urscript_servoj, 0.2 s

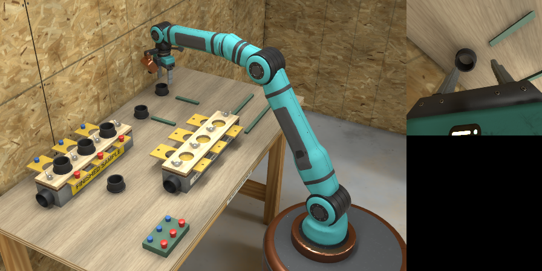R joints 16 30 66 0 84 -79, 914 -250 91, 0 1 -100, -89 46 0, 74. Base. Camera -120 1549 1157, 35 -75 -56, -91 -42 -1
servoj([0.2863, 0.5211, 1.1547, 0.0063, 1.4640, -1.3781])
rq_move(84)
set_base([0.000, 0.000, 0.0000])

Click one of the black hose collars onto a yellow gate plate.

servoj([0.2913, 0.5747, 1.1085, 0.0068, 1.4584, -1.4520])
set_base([0.000, 0.000, -0.0001])
